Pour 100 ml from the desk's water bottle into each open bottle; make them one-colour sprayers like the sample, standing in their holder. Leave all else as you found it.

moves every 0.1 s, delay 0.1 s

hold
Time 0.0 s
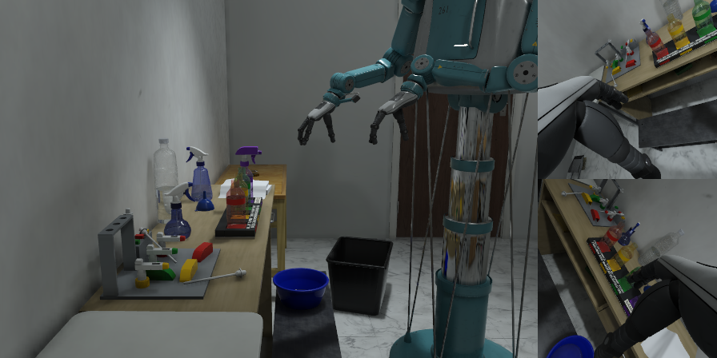C513 R542556659500600500409500459096t515488623i521606624m504606625e622489709 L588547596500600500591500541096t515512623i524395624m506394625e666502557

hold
Li501500500
Li502500500m501500500
Lm502500500
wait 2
Li501500500
hold
Li500502501
R498496498500502500500t500506501i500494501m500494500 L497497495t500495501i500509501m500506500
R495489495499506501500t500511501i500489501m500488500 L493493487t500489501i500514501m500512500
R489478491498512502500t500511501i500488501m500488500 L487486475t500489501i500512500m500512500
R484466487497518504500t500512500i500488500m500488500 L482479463t500487500i500510500m500512500
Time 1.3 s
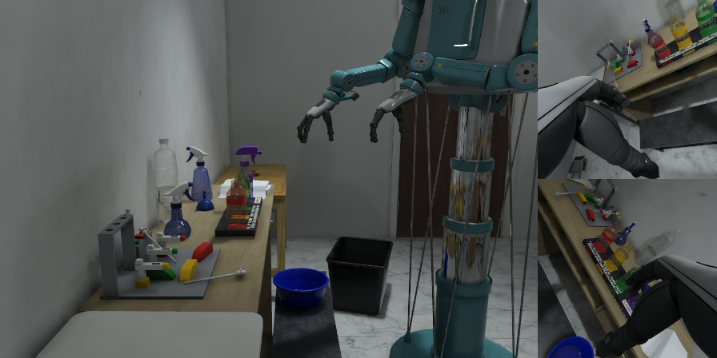C513 R540552658499600499405498467083t515498624i521595626m504596625e623491706 L586544591500600500591500541081t515503624i524408626m506404625e665502554

R479454487495523506500t500512500i500489500m500488500 L477474454t500488500i500511500m500512500
R477446489494528508500t500512500i500489500m500488500 L475472449501500500500t500488500i500511500m500512500
R475441493492530511500t500512500i500489500m500488500 L478470447t500495500i500501500m500502500e487493466
R475440498491530513500t500511500i500489500m500488500 L483468446501499501500t501480498i499508499m500509498e490491464
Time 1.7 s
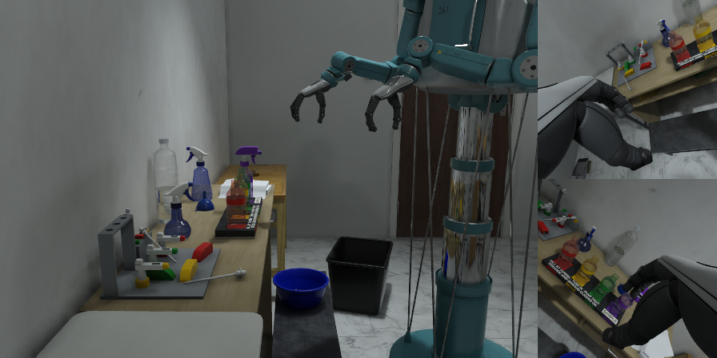C513 R530530653486599492401486506055t515512624i521581626m504582625e624499691 L577533571500600501591500541057t515490624i524419626m506417625e661500542

R476440503489530513500t500510500i500493500m500490500e487509464 L488467446501499501500t500497500i500502500m500504500
R477440506488529514500t500503500i500494500m500495500e479504477 L492467445502499501500t500494500i500505500m500505500
R478440510487528516500t500502500m500497500e474500488 L497467445503499502500t499505501i501499500m500500501
R479440513486528517500t500499500i500499500m500499500e473499486 L501467445503499502500
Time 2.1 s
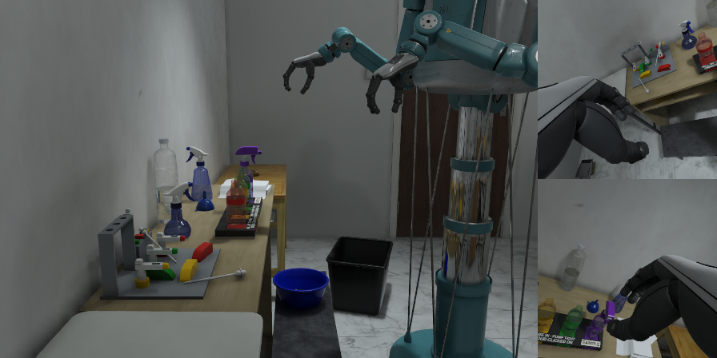C513 R520505654462591485417473549038t515519624i521572626m504572625e617501680 L574519548498600504591500542046t515483624i524422625m506421625e660496527

R481441516484527518500t500508499i500494499m500496499e472497487 L505466445504498502500t500503500i500498500
R483442517483526519500t500502500i500499500m500499500e471495488 L508466445505498502500i500499500
R485444520483525519500t500506499i500496499m500498499e471493491 L511466445506498503500
R488446522482524519500t500499500i500502500m500501500e472492488 L513466446506498504500
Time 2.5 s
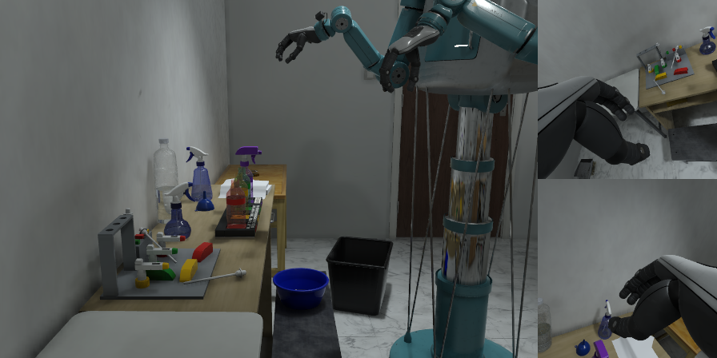C513 R511480661434574484450473582031t515523624i521569625m504570625e605499674 L578504525494599511590501544049t515485624i524421625m506421625e666489513

R491449523482523520500e473491490 L516467447507497504500
R494452523482523520500e474490490 L518467447508497504500
R497458522483520518500e478491487 L519467446509497504500
R499467519486516516500e482492489 L520468447510497505500
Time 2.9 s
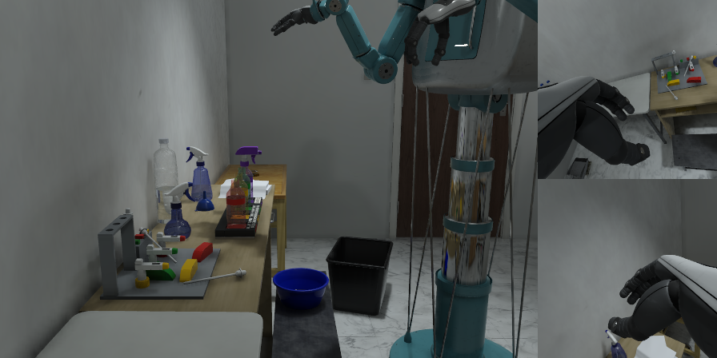C513 R507458671414550492485489598033t515523624i521571625m504571625e595495669 L585490503487597522588501548050t515486624i524421625m506421625e676481502

R500476514490512512500e487494495 L520467447511496505500
R500484509493508508500e490495497 L521467447511496505500
R500492505496504504500 L521468449511496506500
R500497502498502502500 L520471452511496506500
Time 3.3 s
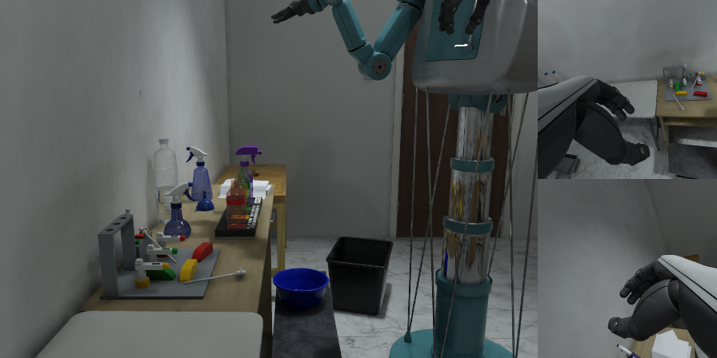C513 R507451676407538498498500600033t515523624i521571625m504571625e590493667 L594476482477591536585501552050t515486624i524421625m506421625e682475496

L516476460509497505500
L511483472507498503500e497492494
R499501500 L505490485504498502500
L501496495
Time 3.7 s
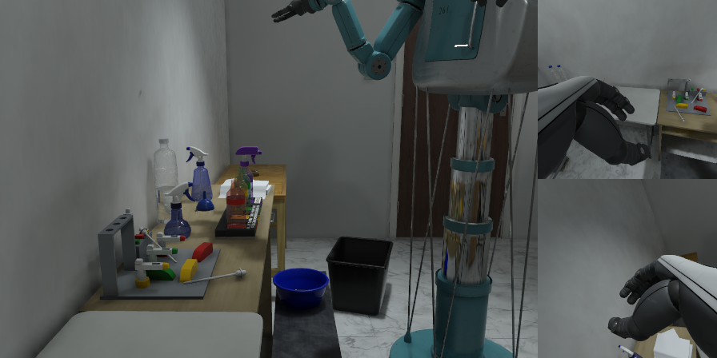C513 R507450676407537499499500600033t515523624i521571625m504571625e590493667 L600468470470585544583500555050t515486624i524421625m506421625e682471493

hold
hold
hold
B504502500
B513506501
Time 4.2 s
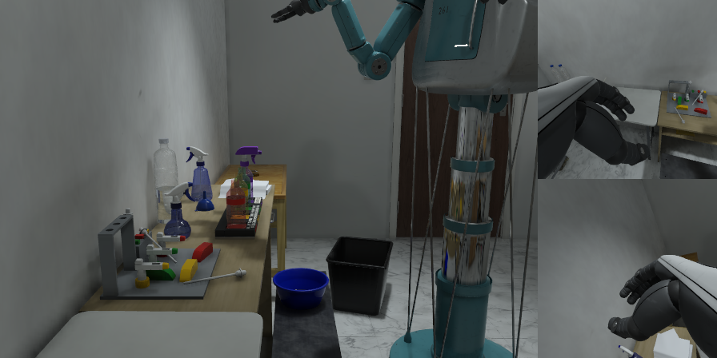C513 R507450676407537499499500600033t515523624i521571625m504571625e590493666 L600468469470585544583500556050t515486624i524421625m506421625e682471493

B526512502
B538517503
B547522504
B552524504
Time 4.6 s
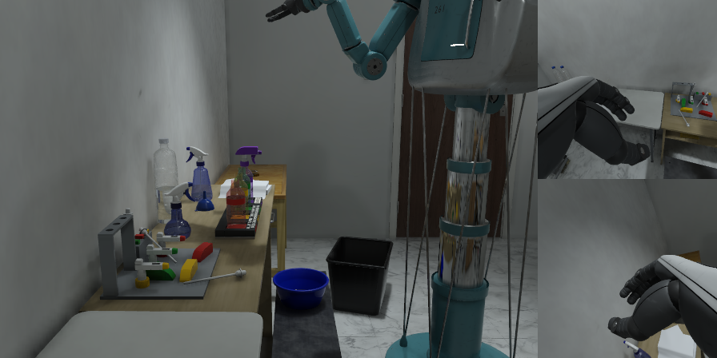C513 R497450665407537498498500600033t515523624i521571625m504571625e579493653 L592468459469585543582501557050t515486624i524421625m506421625e672471481

B554525504
B553525504
B549523504
B542519503
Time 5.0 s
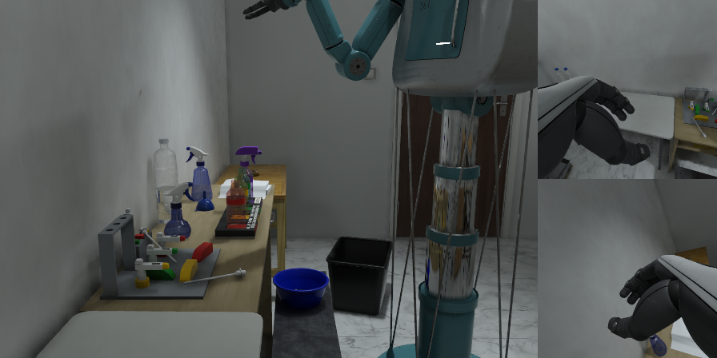C513 R479450643407537497497500600033t515523624i521571625m504571625e562493633 L576468438469585543582500557050t515486624i524421625m506421625e657471462

B532514502
R503500503500500500500 B519509501
hold
L504498503
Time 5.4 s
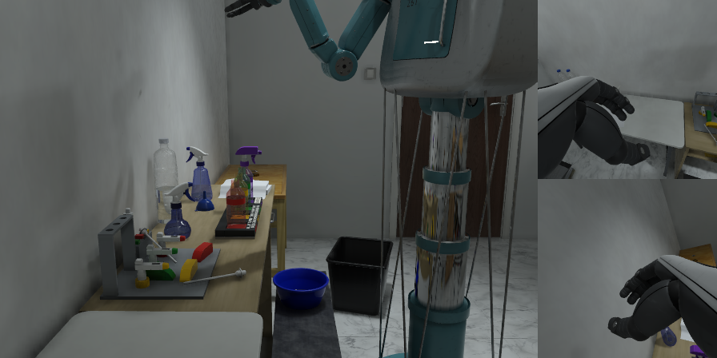C513 R470451631407538497496500600033t515523624i521571625m504571625e555493624 L568468427469585543582500558050t515486624i524421625m506421625e651471454

hold
hold
R497500498
hold
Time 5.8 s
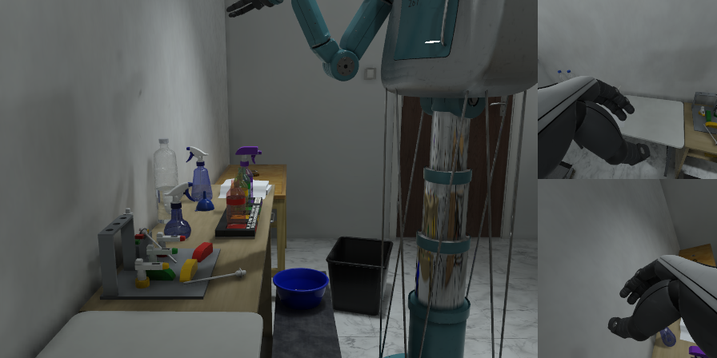C513 R471451633407537496496500600033t515523624i521571625m504571625e555493625 L569468428469585543582501558050t515486624i524421625m506421625e651471454

hold
hold
hold
hold
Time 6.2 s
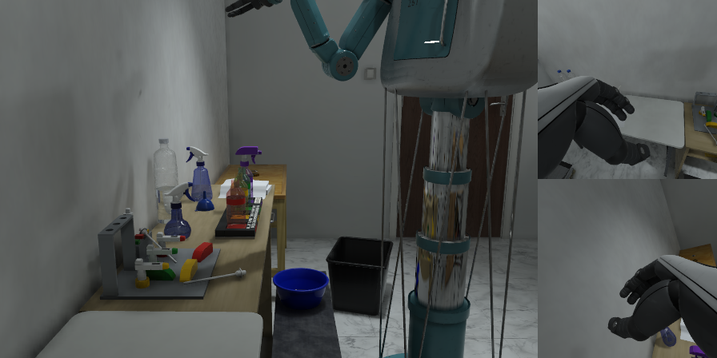C513 R471450632407537496496500600033t515523624i521571625m504571625e555493625 L569468428469585543582501558050t515486624i524421625m506421625e651471454

hold
R500501500 L500501500
R500504500e500504500 L500503500e501503499
R500508500e500508500 L500507500e502506499
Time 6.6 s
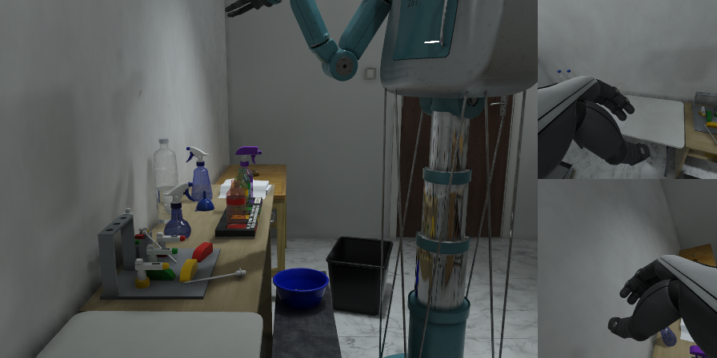C513 R471451632407537496496500600033t515523624i521571625m504571625e555494625 L569468428469585543582501558050t515486624i524421625m506421625e651471454

R500511500e499512500 L500512500e502510499
R500514500e499515500 L500515500e502513499
R500518500e499519500 L500518500e502517499
R500521500e500521500 L500521500e502520499
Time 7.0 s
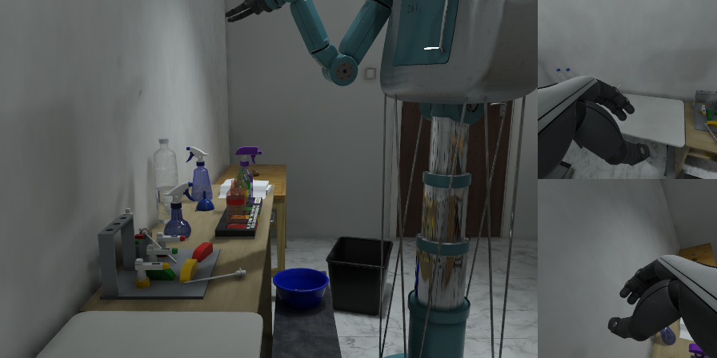C513 R471456632407537496496500600033t515523624i521571625m504571625e555500625 L569474428469585543582500558050t515486624i524421625m506421625e652477454

R500524500e502523500 L500525500e503522500
R500528500e504524500 L500528500e503523501
R500525500e502524500 L500524500e502522500
R500523500e500522500 L500522500e501522499
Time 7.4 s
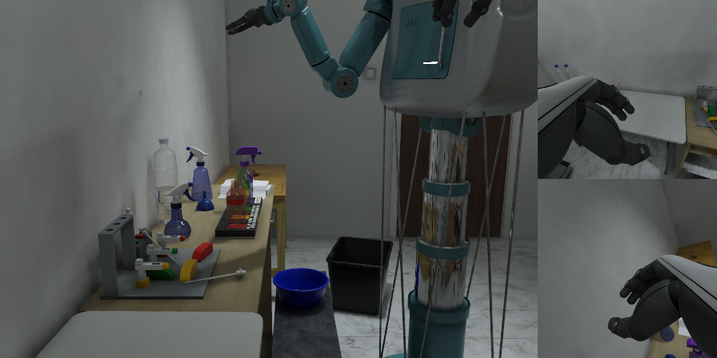C513 R471467632407538496496500600033t515523624i521571625m504571625e556510625 L569485428469585543582500558050t515486624i524421625m506421625e653486454

R500521500e498522500 L500521500e501521499
R500523500e500523500 L500523500e501522500
R500521500e498522499 L500522500e500521499
R500521500e498522499 L500522500e500521499
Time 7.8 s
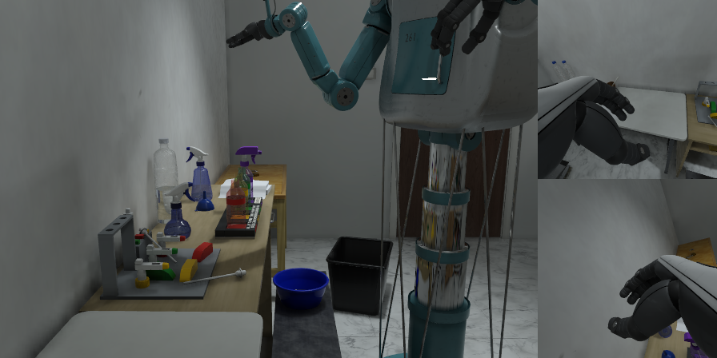C513 R471476632407537496496500600033t515523624i521571625m504571625e556519625 L569494428469585543582500558050t515486624i524421625m506421625e653495454

R499522500e499522500 L500522500e500521499
R499522500e499522500 L500521500e500521499
R500522500e499522500 L500522500e500521499
R500521500e498522500 L500522500e500521499
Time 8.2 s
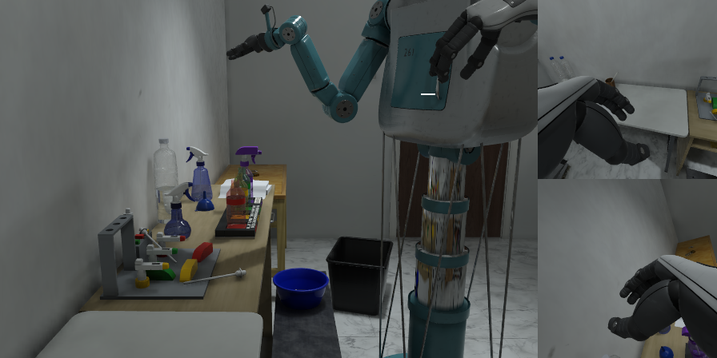C513 R471485632407537496496500600033t515523624i521571625m504571625e555529625 L569503428469585543582500558050t515486624i524421625m506421625e654505453

R500523500e499523500 L500523500e500521499
R500522500e498523499 L500522500e500521499
R500523500e499523499 L500523500e500522499
R500522500e498522499 L500521500e500521499
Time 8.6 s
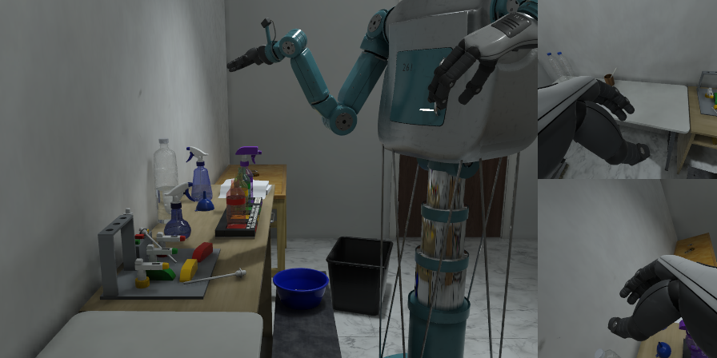C513 R471495632407537496496500600033t515523624i521571625m504571625e555538625 L569512428469585543582500558050t515486624i524421625m506421625e654514453

R500521500e498522500 L500521500e500521498
R500522500e498522500 L500522500e500521499
R500522500e498522500 L500522500e499521499
R500522500e498523499 L500522500e499522499
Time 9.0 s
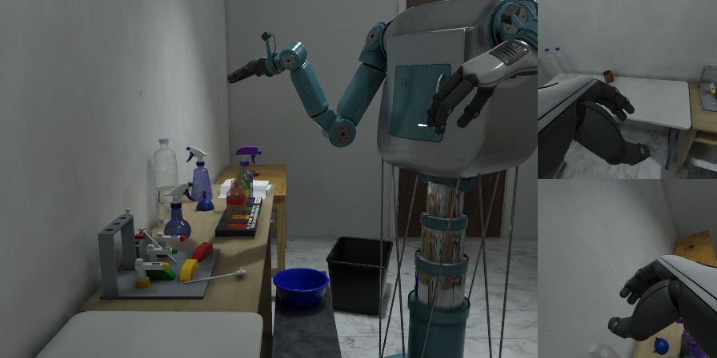C513 R471504632407538496496500600033t515523624i521571625m504571625e554548625 L569522428469585543582500558050t515486624i524421625m506421625e654523453

R500522500e498523499 L500522500e499522499
R500522500e497522499 L500521500e499521498
R500521500e497522500 L500521500e499521498
R500521500e497522500 L500522500e499521499
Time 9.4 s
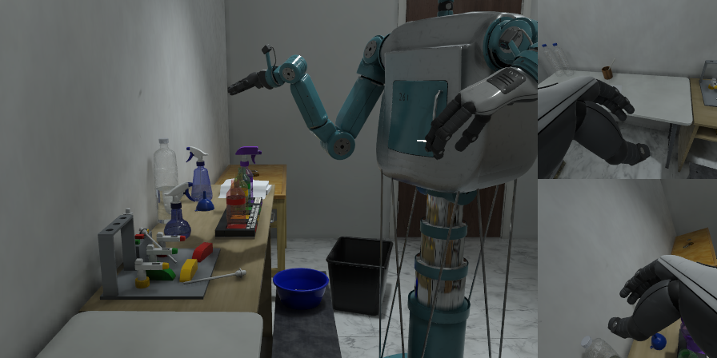C513 R471513632407538496496500600033t515523624i521571625m504571625e553558624 L569531428469585543581500558050t515486624i524421625m506421625e654532452

R500521500e497522499 L500522500e499521499
R500522500e498523499 L500522500e500522499
R500523500e498523499 L500522500e499522499
R500522500e497523500 L500522500e499522499
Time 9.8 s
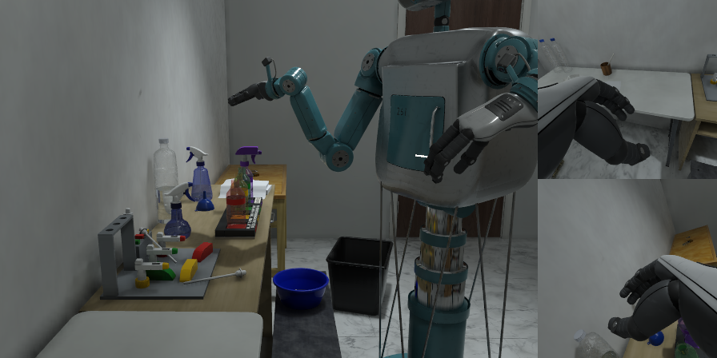C513 R471522632407537496496500600033t515523624i521571625m504571625e553567624 L569540428469585543582500558050t515486624i524421625m506421625e654542452

R500521500e496523500 L500522500e499522499
R500522500e497523499 L500522500e499522499
R500522500e497523499 L500522500e499522499
R500520500e496523499 L500520500e499521498
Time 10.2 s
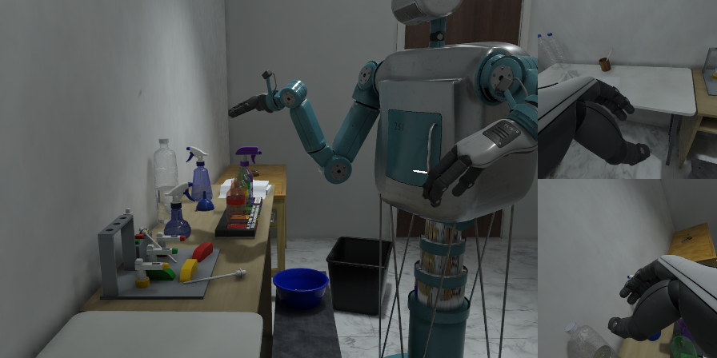C513 R471531632407538496496500600033t515523624i521571625m504571625e552577624 L569549428469585543582500558050t515486624i524421625m506421625e654551452

R500517500e492521499 L500517500e499520497
R500514500e491518499 L500513500e498517497
R500510500e494513500 L500510500e499512498
R500506500e498507500 L501506500e500507499
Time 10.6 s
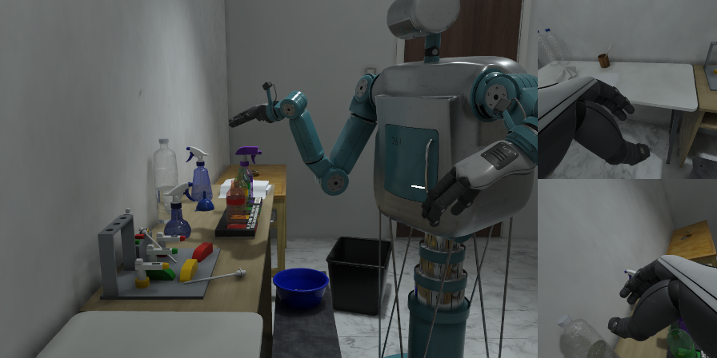C513 R471538632407538496496500600033t515523624i521571625m504571625e548585624 L569556428469585543582500558050t515486624i524421625m506421625e654559451

Le501502500
R501501501
hold
R500501500
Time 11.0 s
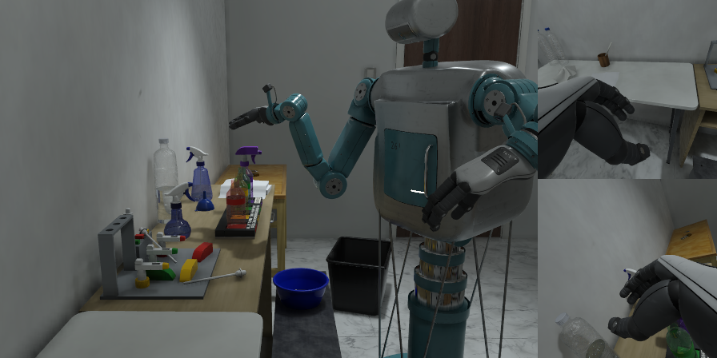C513 R471539632407537496496500600033t515523624i521571625m504571625e548586624 L569556428469585543581501558050t515486624i524421625m506421625e654559451

hold
hold
R498501503500498497500
R496501507500495493500
R494501512501490488500
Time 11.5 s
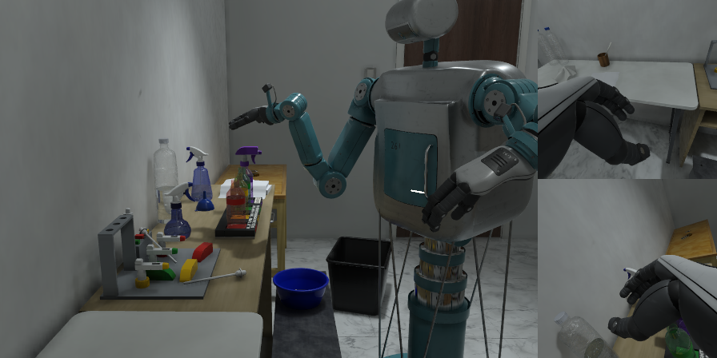C513 R470539633409542493493500600033t515523624i521571625m504571625e547585625 L569557428469585543582500558050t515486624i524421625m506421625e654559451

R492500517502486484500
R489500521504482479500
R487500524506480476500
R487501523507481477500e475473532
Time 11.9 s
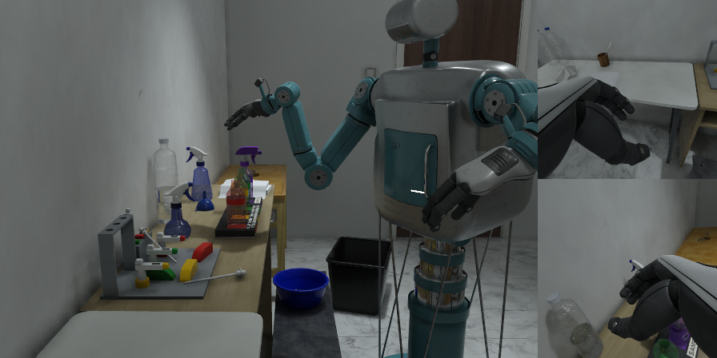C513 R466540641428566477469499595033t515523624i521571625m504571625e536577633 L569557428469585543582500558050t515486624i524421625m506421625e654559451

R488502521507483480500e477477512
R489503520508484482500e470480474
R485509521511482480500e470480472
R480518523514479478500e480480498
